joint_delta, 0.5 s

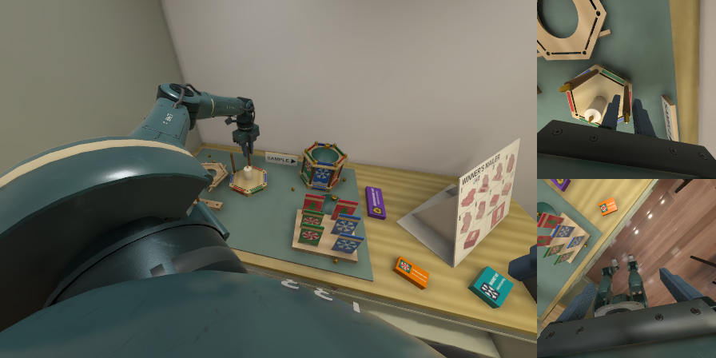R joints 120 41 -88 119 -60 97 -99, 330 -125 398, 0 0 -100, 0 -100 0, 110. L joints 90 64 -119 47 -69 68 -104, 461 618 118, 1 0 -100, 99 11 1, 22. Torso joints 482. Base. Head 48 44. Camera 85 61 593, 48 54 -69, 74 -67 0

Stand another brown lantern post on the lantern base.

L703698517777331646611509 B500500500
